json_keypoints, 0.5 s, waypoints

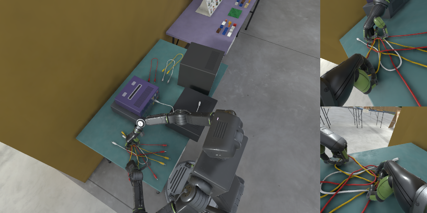R 539 71 -1, -35 32 -88, 68 73 0, 18, tips 17 23 106, 17 69 108, 7 43 73, -10 40 65, -21 39 59. L 441 179 -2, -7 -12 -99, -94 34 3, 0, tips 18 -39 106, 19 -50 108, 7 -44 64, -9 -41 57, -22 -42 51. Base. Camera 126 371 1391, 26 -44 -86, -86 -51 0
{"right": {"points": [580.5, 32.2, 105.0, 525.6, 56.6, -0.7, 551.9, 84.8, -0.8], "thumb": [17.2, 22.7, 106.1], "index": [17.4, 69.0, 107.8], "middle": [6.6, 43.4, 73.0], "ring": [-9.6, 40.4, 64.6], "little": [-21.4, 39.5, 58.6]}, "left": {"points": [450.0, 193.7, 116.5, 431.6, 182.9, -2.0, 450.4, 176.1, -2.6], "thumb": [17.6, -38.6, 106.4], "index": [19.4, -50.1, 107.7], "middle": [6.7, -44.2, 63.6], "ring": [-9.4, -40.8, 56.8], "little": [-21.7, -41.5, 51.4]}, "base": [0.0, 0.0, 0.000]}

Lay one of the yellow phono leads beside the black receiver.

{"right": {"points": [580.3, 32.0, 104.5, 525.5, 56.4, -1.2, 551.9, 84.8, -1.2], "thumb": [16.9, 22.4, 106.3], "index": [17.2, 69.3, 107.4], "middle": [6.6, 43.5, 72.4], "little": [-21.2, 39.5, 58.3]}, "left": {"points": [416.6, 220.6, 128.2, 398.2, 209.7, 9.7, 417.4, 202.9, 9.1], "thumb": [18.5, -47.6, 101.4], "index": [21.4, -41.1, 101.8], "middle": [6.7, -45.0, 61.8], "ring": [-10.2, -43.1, 55.2], "little": [-21.8, -42.6, 50.1]}, "base": [0.1, 0.0, 0.000]}
